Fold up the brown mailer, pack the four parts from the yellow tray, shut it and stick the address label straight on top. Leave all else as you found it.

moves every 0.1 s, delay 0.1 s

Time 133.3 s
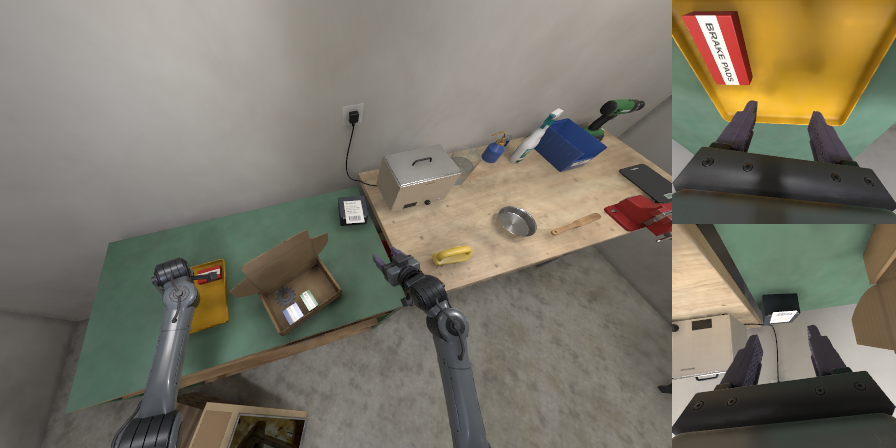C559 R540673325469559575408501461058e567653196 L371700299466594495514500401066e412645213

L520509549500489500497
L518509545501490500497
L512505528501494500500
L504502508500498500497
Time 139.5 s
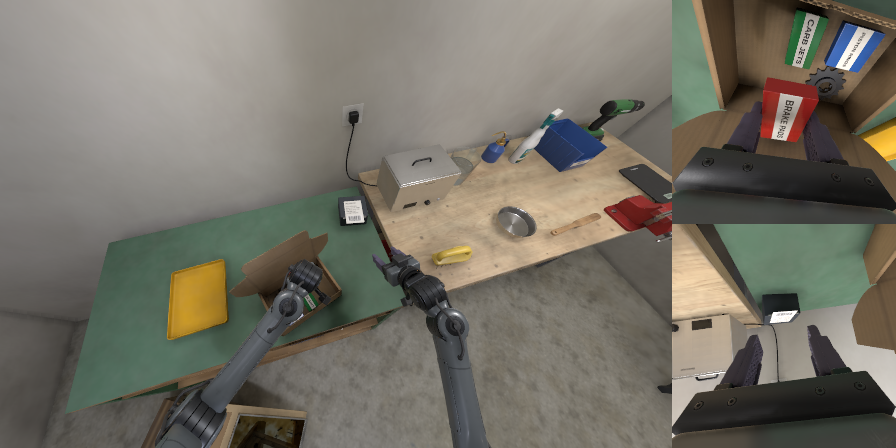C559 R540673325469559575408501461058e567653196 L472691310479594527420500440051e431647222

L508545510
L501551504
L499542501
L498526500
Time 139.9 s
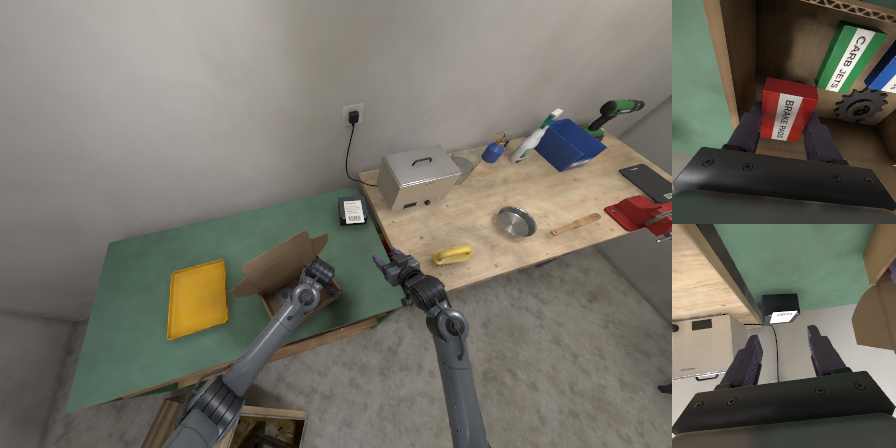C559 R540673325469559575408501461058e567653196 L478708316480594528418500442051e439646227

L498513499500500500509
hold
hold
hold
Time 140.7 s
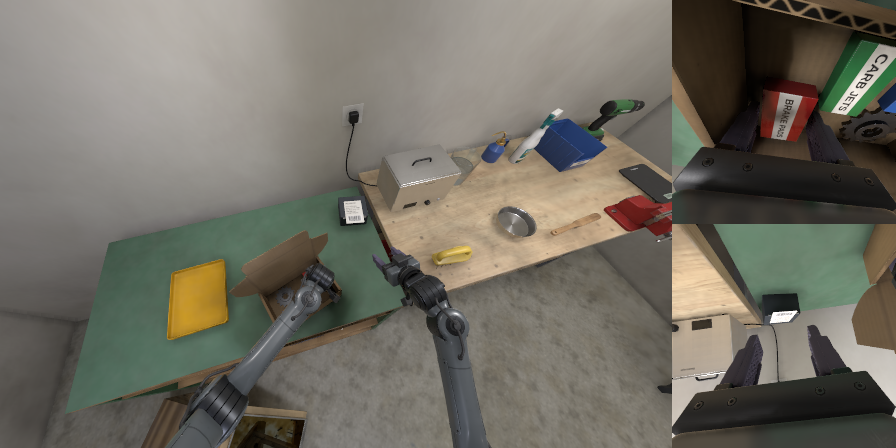C559 R540673325469559575408501461058e567653196 L478716316480594528418500442060e440647226

L501454498
L500451496
L494456489502503501500
L485464479505508503500
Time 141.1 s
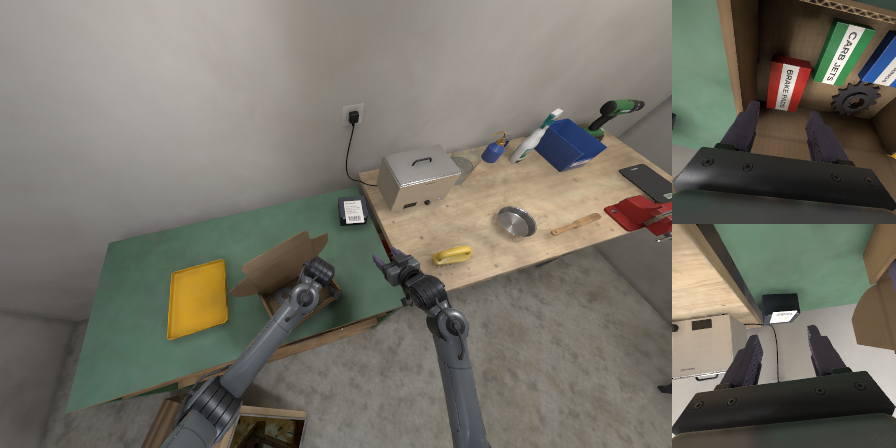C559 R540673325469559575408501461058e567653196 L478698315480594528418500442060e436647226

L476473469507511504500
L473478465508513504500
L472481464509513505497
L472481464509513505500
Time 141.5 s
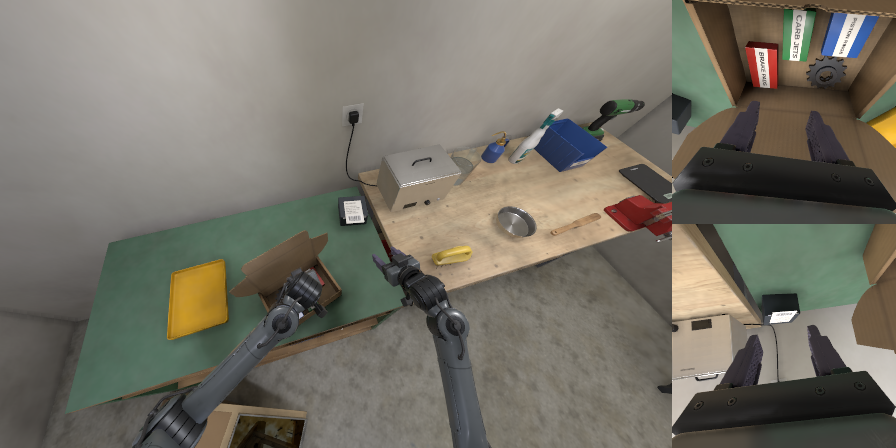C559 R540673325469559575408500461058e567653196 L469684303481590540410501456060e417646216

L478485472506511503500
L491494486
hold
hold
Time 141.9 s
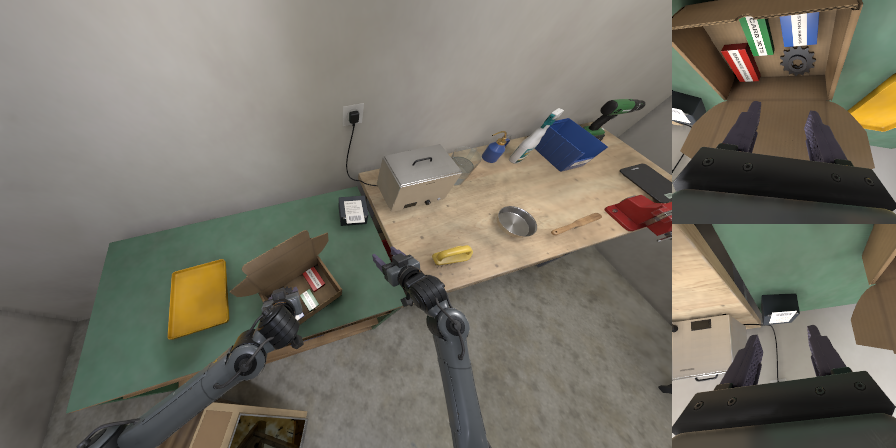C559 R540673325469559575408500461058e567653196 L461678292484584551405500470057e399639208

L499500501500500501500
L499500500
hold
hold
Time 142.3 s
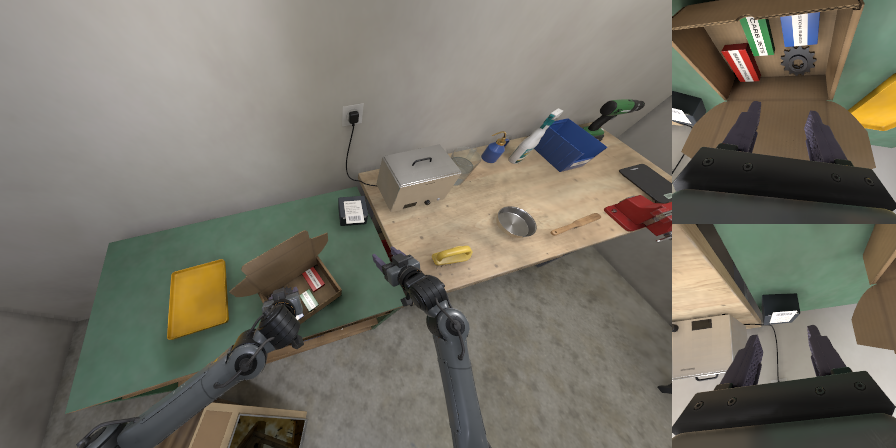C559 R540673325469559575408501461058e567653196 L461679292483584551405500469057e398638209

B500499501
B500495508
B499489522
B499481538
B499474551
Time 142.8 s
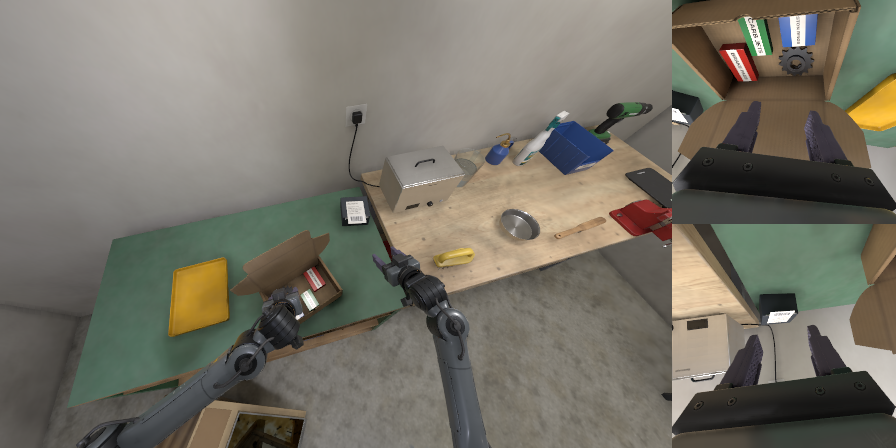C559 R540673325469559575408501461058e567653196 L461678292483584551405500469057e398639209

B499468561
B499465567
B499464570
B499466568
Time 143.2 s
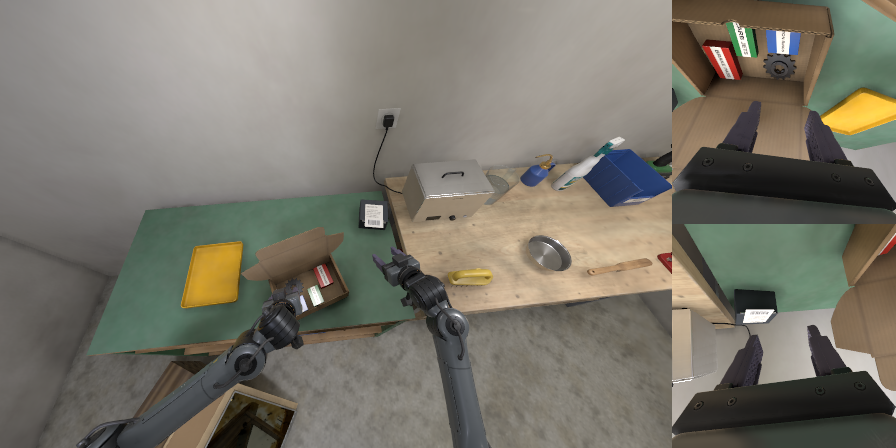C559 R540673325469559575408501461058e567653196 L461679292484584551405500470057e398639209

B499468563
B499472554
B499478543
B499486528
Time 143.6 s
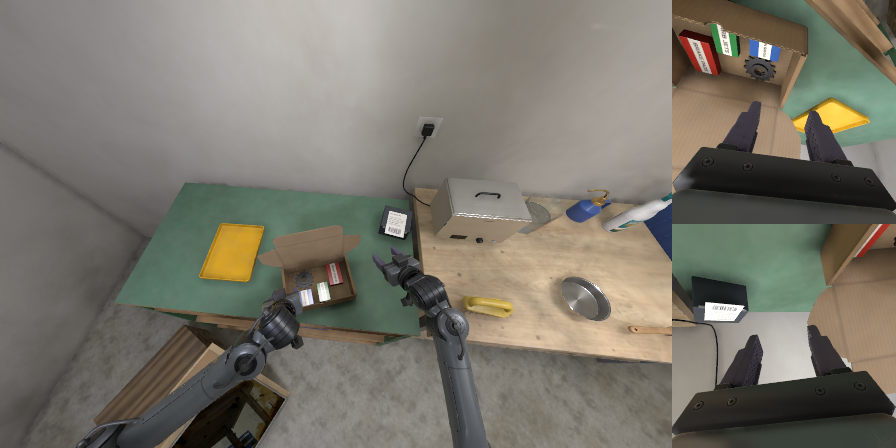C559 R540673325469559575408501461058e567653196 L461679292484584551405500470057e398639209

B500494513
hold
hold
hold
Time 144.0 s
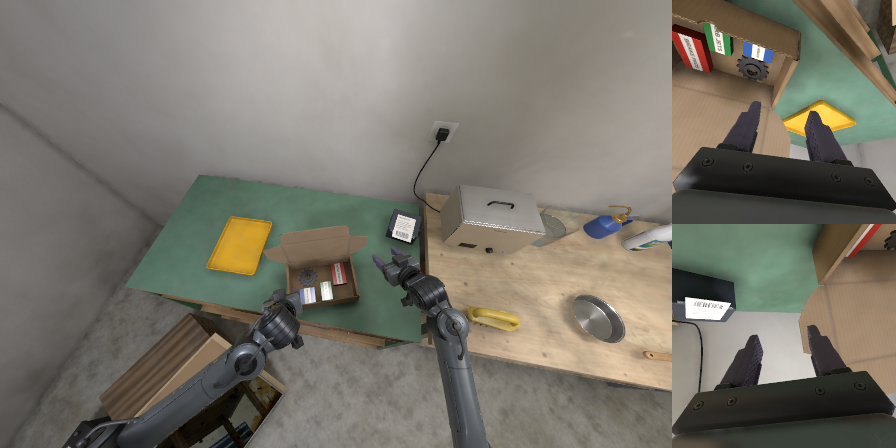C559 R540673325469559575408501461058e567653196 L461679292483584551405500469057e398638209

hold
hold
R496500505499492499500 L495498508503508499500
R492499511498484498500 L490497516505515498500
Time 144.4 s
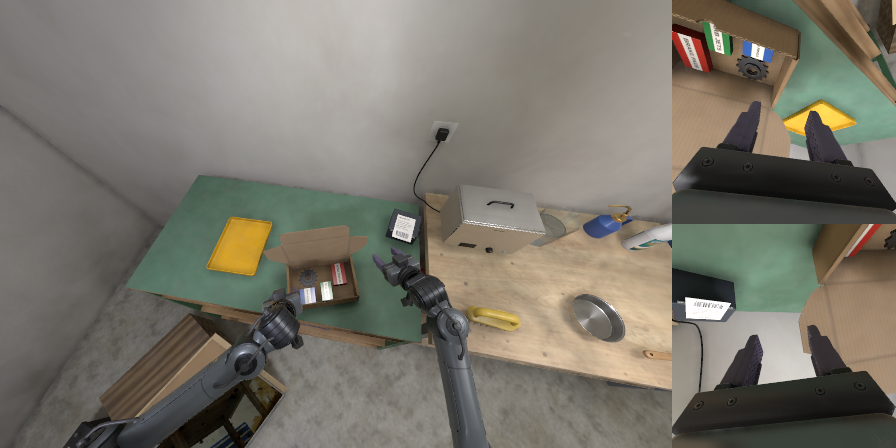C559 R539674325465559573410501457058e568653199 L460678293486584553403501474057e398639206

R492498513497481498500 L488497518506518498500
R492499512497481497500 L489496518507518499500e527517458
R492500512497481497500 L487496518508518499500e527513471
R490500513497481498500 L485496519507518499500e523510484
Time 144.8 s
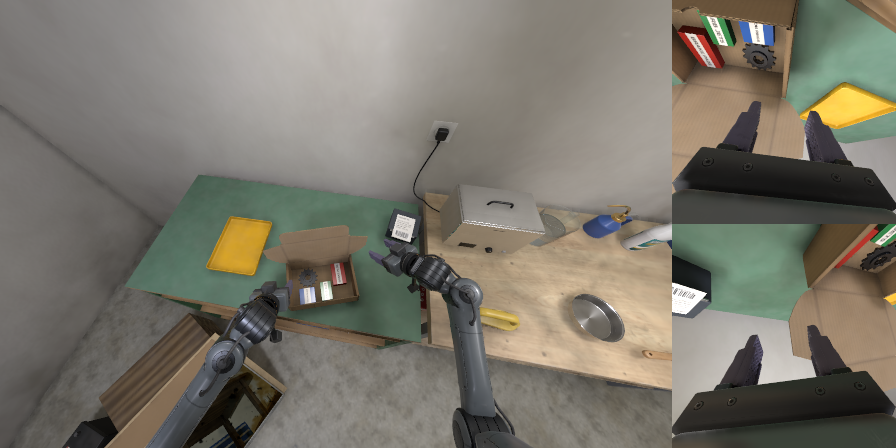C559 R536673330451563560424502436058e575653214 L456677300502579562400504498057e407645191

R491499512497481498500e520488549 L486498517506517498500
R491499511497481498500e528483549 L487497516506517498500
R491499512497481497500e532477549 L488496517507518498500
R493499511497483497500e528475546 L488497517507518498500
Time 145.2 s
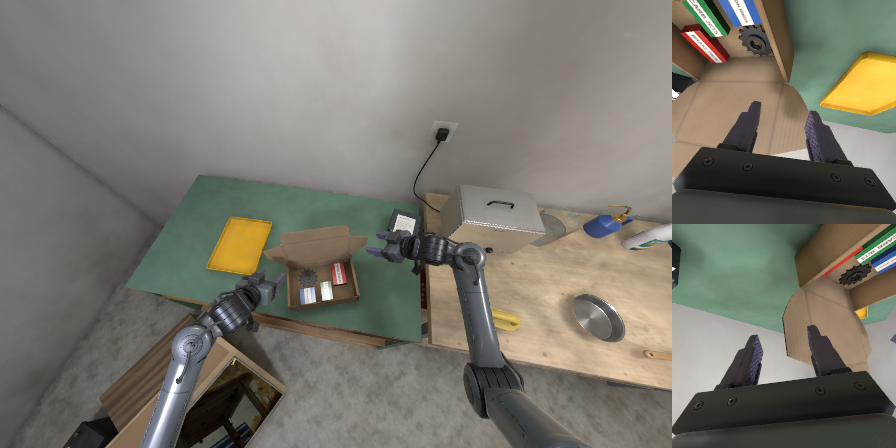C559 R531673336438568539448501414058e588646240 L449675309524571566404505529057e411647190

R496499507498490499500e515483528 L488497518506518498500
R499500502499496500500 L487497517506518498500
L487496517506518499500
L488497517506518499500
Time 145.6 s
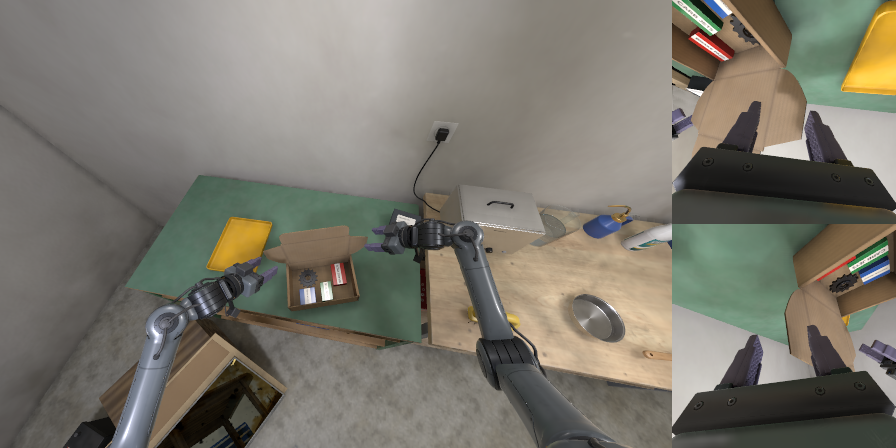C559 R530673338435569531457500410058e592641248 L444674315541565564414504551057e405644197

R500500500 L488497518507518498500
L488497516506516498500
L493497510503510499500
hold
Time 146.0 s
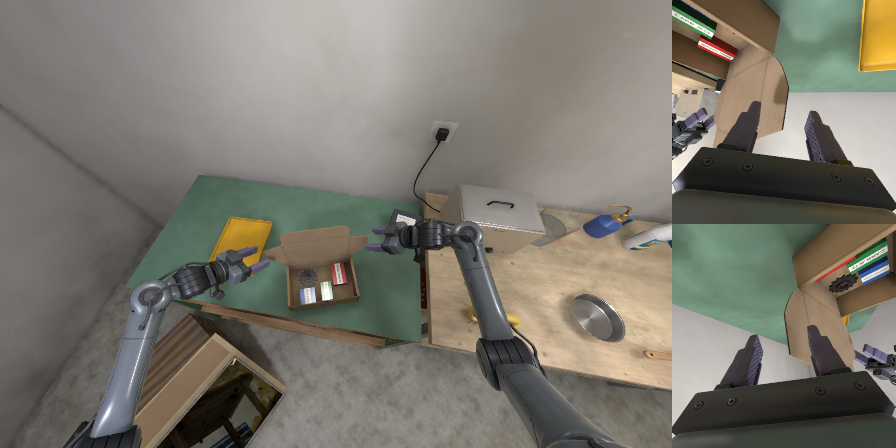C559 R530673338435569531457500410058e592641247 L439673323558558557429500571057e398639208

L501501499500500500500
hold
R496500500 L503500501
R478503496e500501499 L522503504501500500500
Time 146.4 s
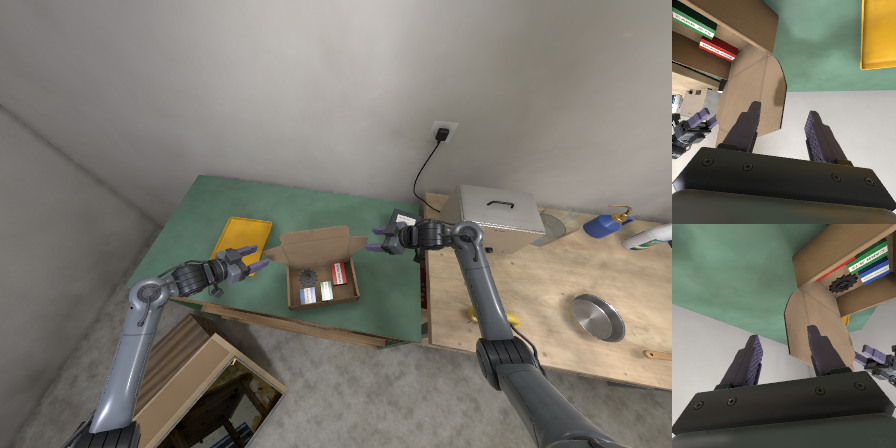C559 R530673338435569531457500410058e592641247 L439673323559558557430500572057e397638210

R462505492501500500482e494504497 L539505505501500500483
R471504491 L532504501
R486501491500501500464 L514501496500500500465
R495500492 L507500493500500500500
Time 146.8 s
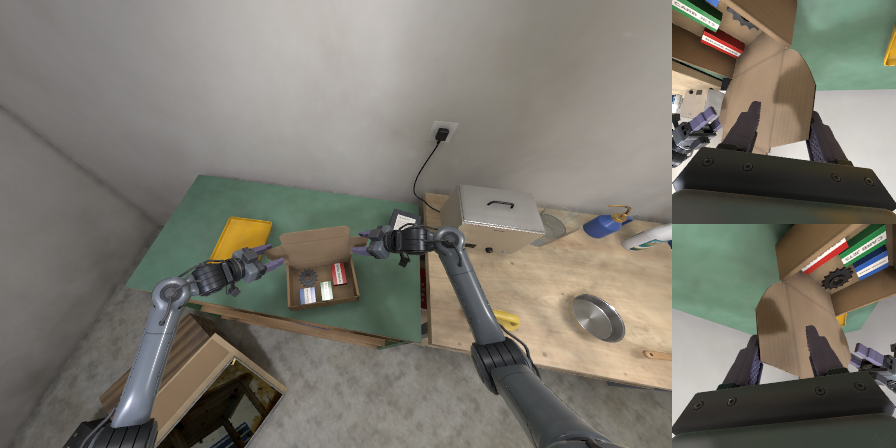C559 R519674335435569532456501410048e589643246 L450674324558557558430499572057e403641211

R495500491500501501460 L508500493500499500460
R497501494500507500500 L508500495500493500460
R496501496500513500500 L507500497501487499470
R495501495500516501500 L506500497501484499500
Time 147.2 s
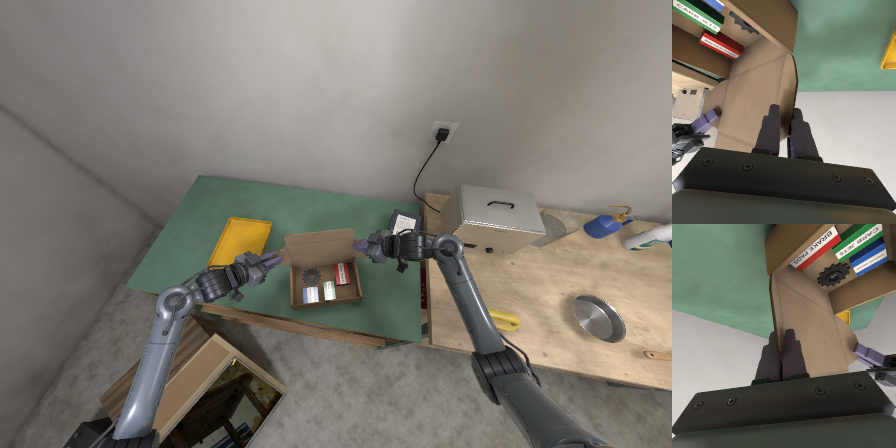C559 R518674332438570537449501414007e589645242 L453674322554558562425499566008e404643207

R495501496500517501500 L504500499500483499500
R495501496500516501500 L504500499501483499500
R495501495501516501500 L504500498502483500500
R495502495502517501500 L505500497502483500500
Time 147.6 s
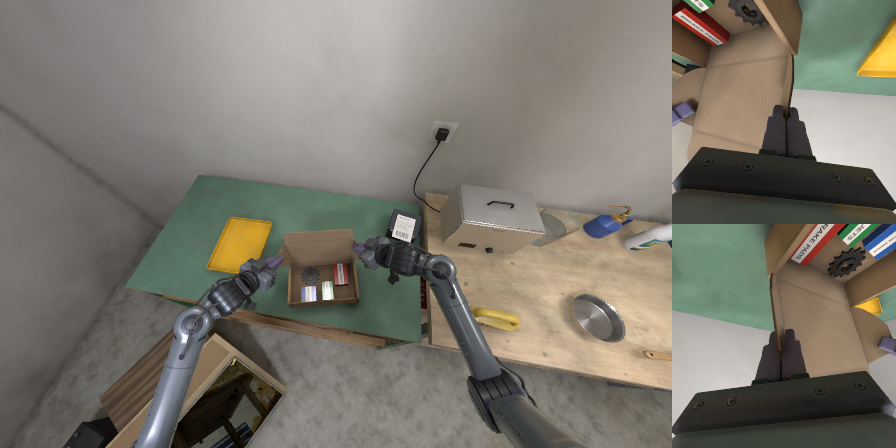C559 R517674331449569552429502429006e586649231 L454674321537557574411499545006e412647196

R495502496502517502500 L504500498503483500500
R495502496501516502500 L504500498503483500500
R495502496501516502500 L504499498502483500500
R495502496502517502500 L504499498502483499500
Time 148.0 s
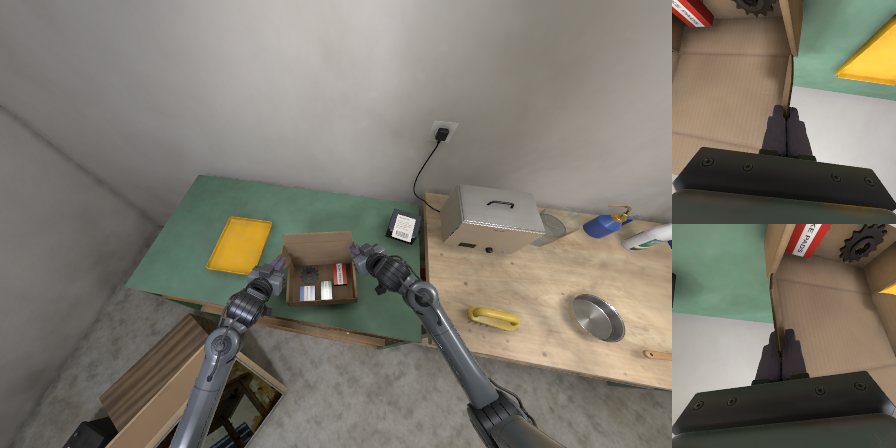C559 R515674329464566565413502450006e585651220 L456675319516554583402498521006e423651187

R496502496502517502500 L504500499503483499500
R496502496501516502500 L503500499503483500500
R496502496502516502500 L503500498503483500500
R496504493507514503500 L504501494507485500500
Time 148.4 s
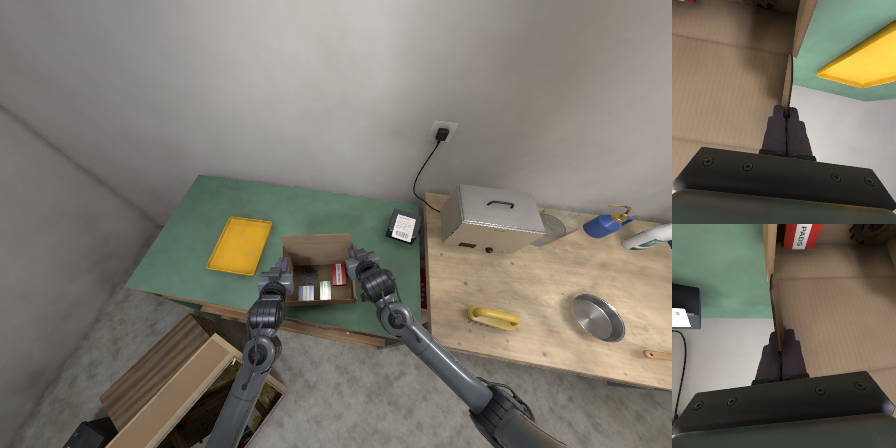C559 R514674328480564574404501474006e586651222 L457675319495551586400499495006e435653185

R498506489512512504500 L504503489512488501500
R499506488512508504500 L503504488513492501500
R500507490509505503500 L502503490511495501500
R500507492507503503500 L502503493510496501500
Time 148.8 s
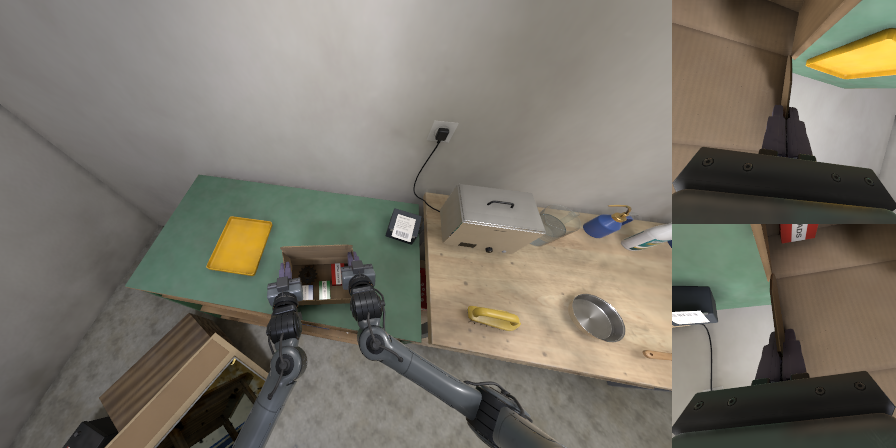C559 R514676323490548587401499490006e584651221 L459677314480535592402502479006e444653181

R500508492508503503500 L502504493510497501500
R501510489512502503500 L502506490513499502500
R501513487515501503500 L502509487517500503500
R502515487517499503500 L502511486518501503500
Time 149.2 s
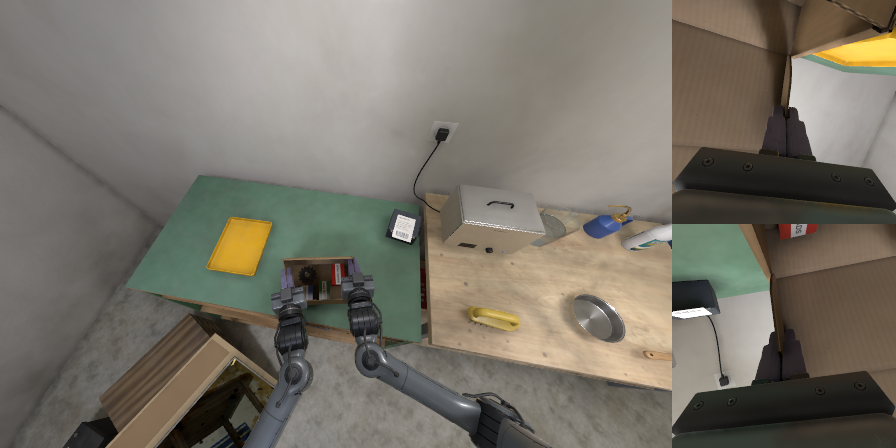C559 R514678320492532594400497492006e584652217 L460679311477518596403503476005e445653178

R503517488516498503500 L502512488518502504500
R503518489516498502500 L501512489518502504500
R502518491515498502518 L501512490517502504500
R501513495508498501500 L501507495510501503500
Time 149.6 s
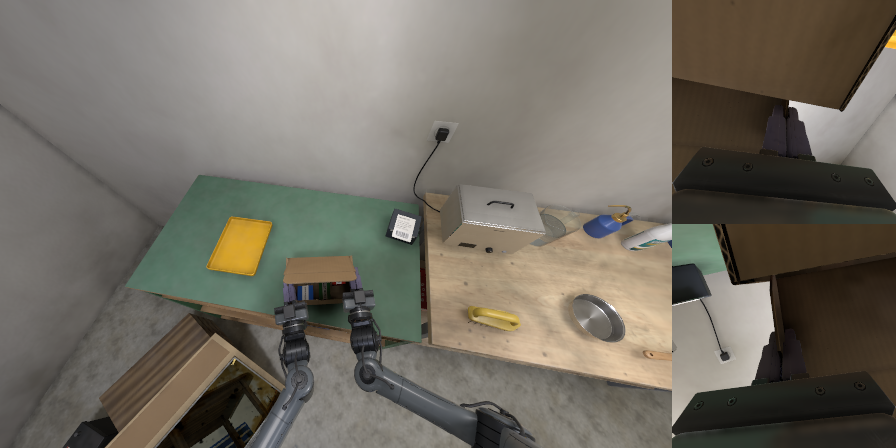C559 R515683314489503599401496489006e583652213 L460684305479489597402504480005e445653178

R501508498
hold
L500499501500500500500
R501500501499500500500
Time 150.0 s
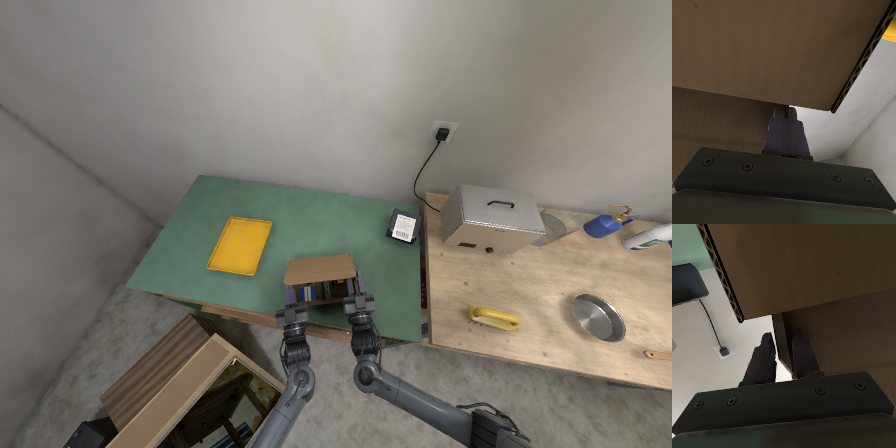C559 R515685313488499599401496488024e581652212 L461685304481484597402504481002e446653179

R500500499
R501500486
R504500471
R506500458500500499500
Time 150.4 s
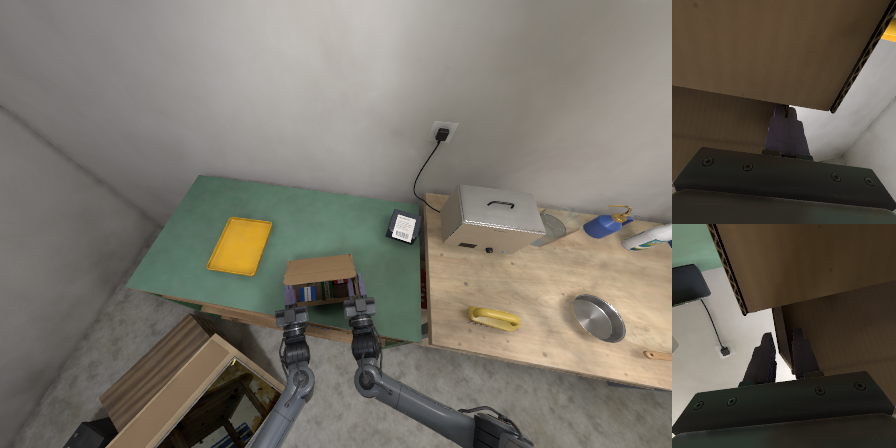C559 R516685309488499599401496488024e582652210 L461686304481484597402504481002e446653179

R505498454501500497500e513495478
R501493465501499491500
R498489481501499485500
R497487490502499482500
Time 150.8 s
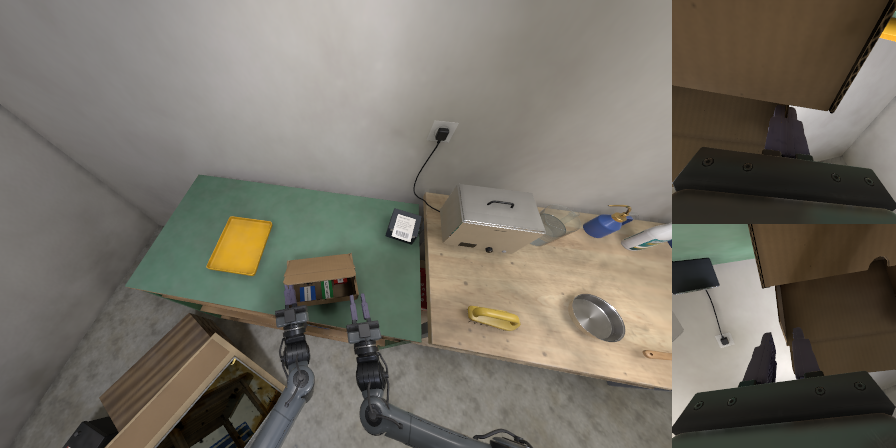C559 R517683292487500599401510487024e589650201 L461686304481484597402504481002e446653179

R496487491502499481500
R496487492502499481500e504498492
R496487492502499481500e503497490
R496487493501498482500e504498495
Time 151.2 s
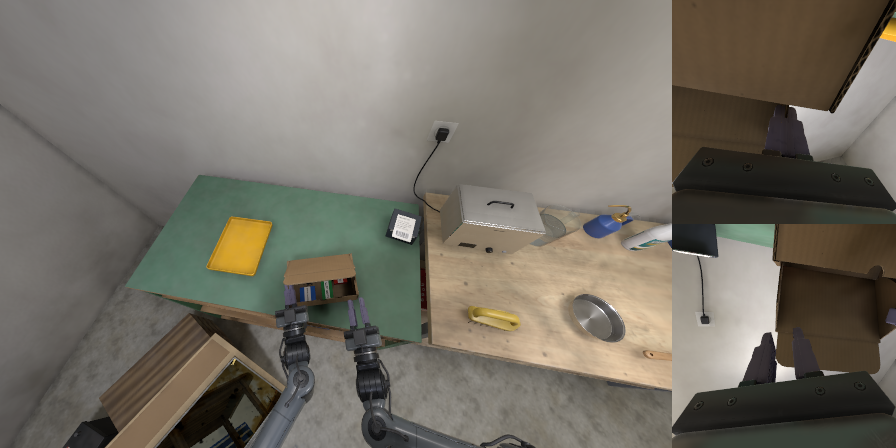C559 R515678288485501599407535486024e590649200 L461686304481484597402504481002e446653179

R494486495501498482503e505498501
R493485496501498481500
R492484497500498481505
R491484499499498482500
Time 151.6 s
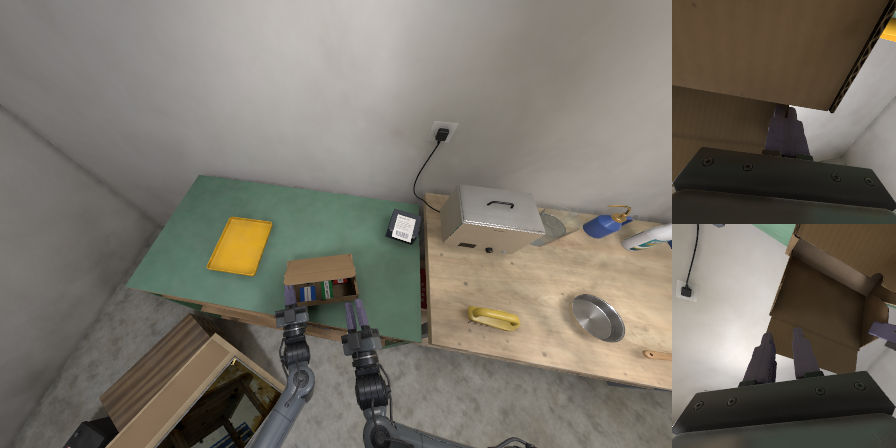C559 R513672286483505598421560484024e592649199 L461686304481484597402504481002e446653179

R489483501499497482504
R487482503498497482500
R486481505497497482504
R485480507496497482500
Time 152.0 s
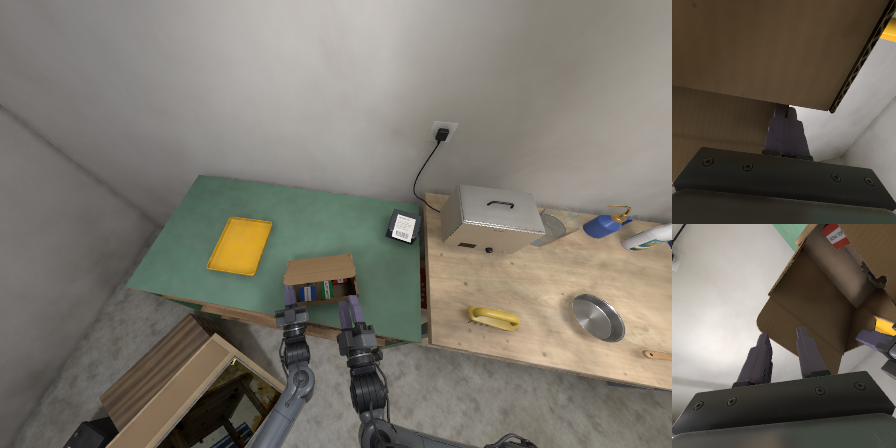C559 R508664286482513598441578479037e592649201 L461686304481484597402504481002e446653179

R484480508496496482504
R484480508496496482500e475506496
R485480508496497482504e467505486
R484481507495497482500e462504485
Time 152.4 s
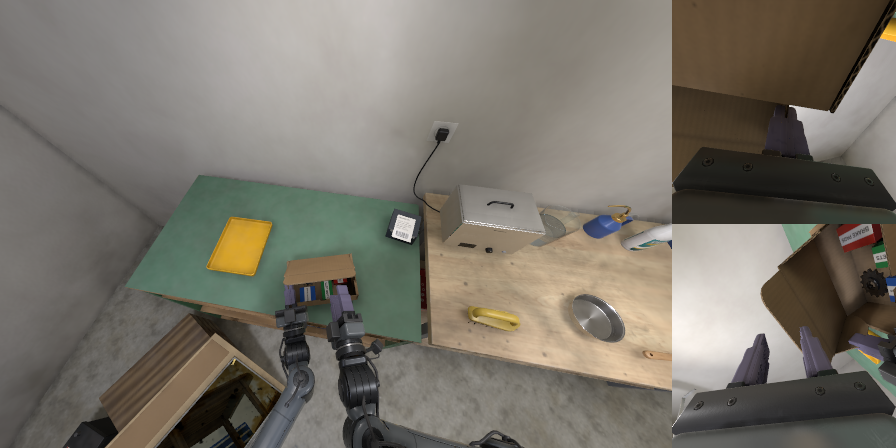C559 R501655290482524595466590471045e583651202 L461686304481484597402504481002e446653179

R484482508495496482503e457502486
R484488512494496483500e456501494
R484496515492496484500e454499499
R485504519490495485500e456498506
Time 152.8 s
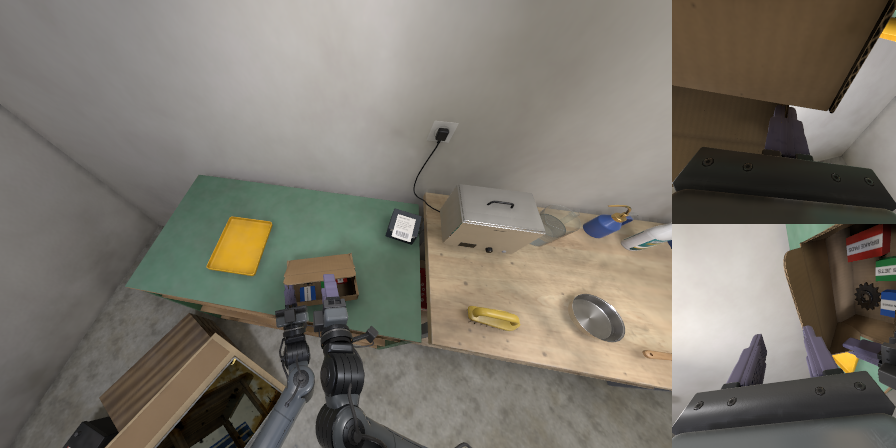C559 R494649294485537592492592462048e565653197 L461686304481484597402504481002e446653179

R486510520489495488500
R492507513493497493500
R497502504
hold
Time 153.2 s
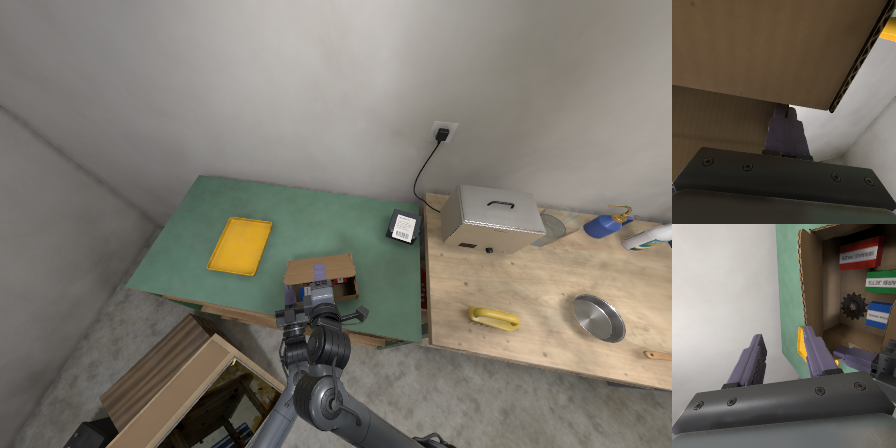C559 R489651301486550586508587451048e549652200 L460686304481484597402504481002e446653179

hold
R500493503500500500500e499501510
R500488506e497501520
R499495511500501500500e497501518
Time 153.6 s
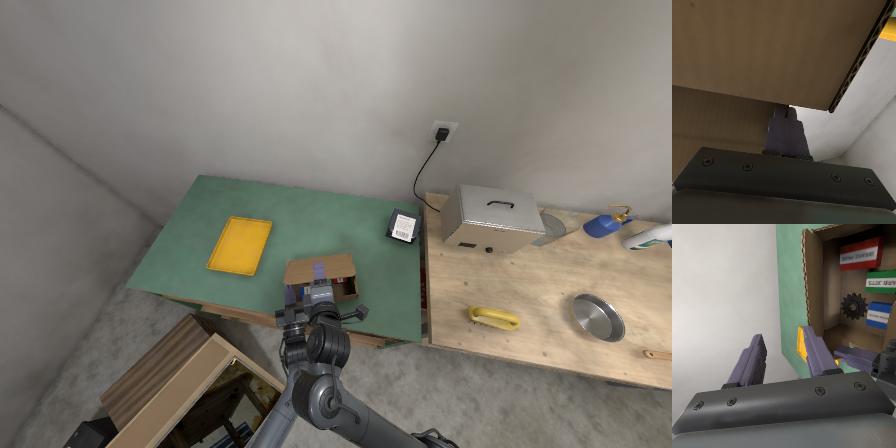C559 R489649301486550585508587451048e549652202 L460686304480484597402504481002e446653179

R498508511500503500500
R499513502e499499493
R501514492e503499479
R503519484e510500478
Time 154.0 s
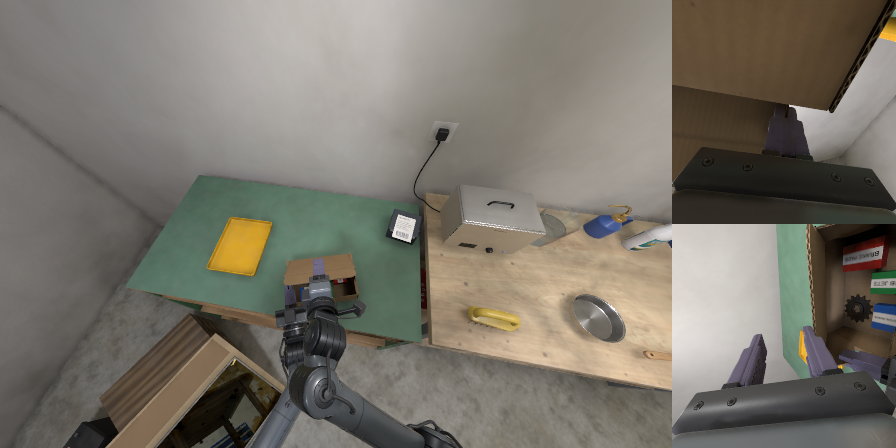C559 R489652303488550586507587451048e548652205 L460686304481484597402504481002e446653179

R503525483e517501483
R502529489
R501531496
R500528504
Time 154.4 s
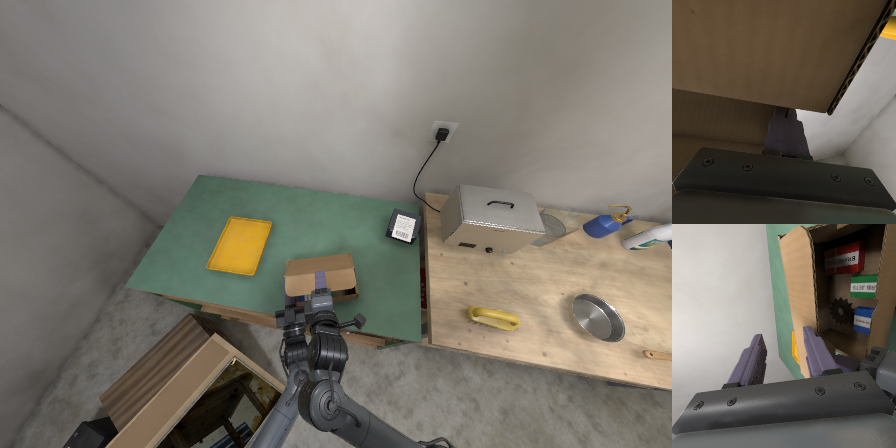C559 R489664298488549586506587451048e555652198 L461686304480483597402504481002e447653180

R499521509
R500506506
R501492500
R500491498
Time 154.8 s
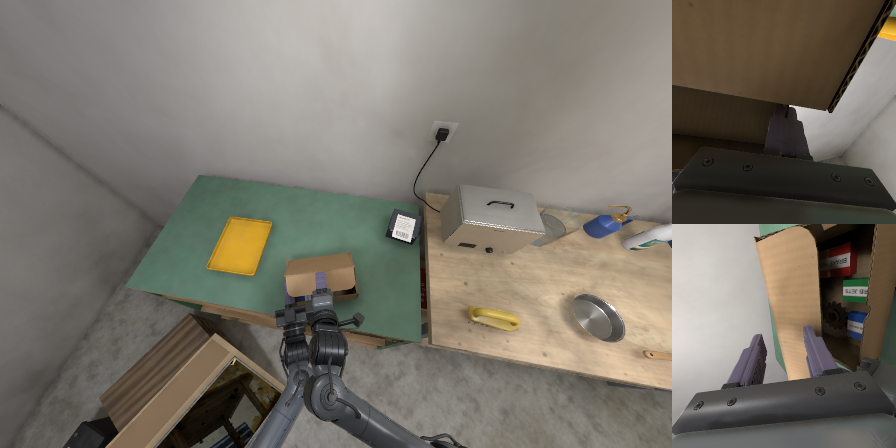C559 R489667300488550586507587450048e556652199 L461686305480484597402504481002e447653179

hold
hold
hold
L500499499501500500522
hold
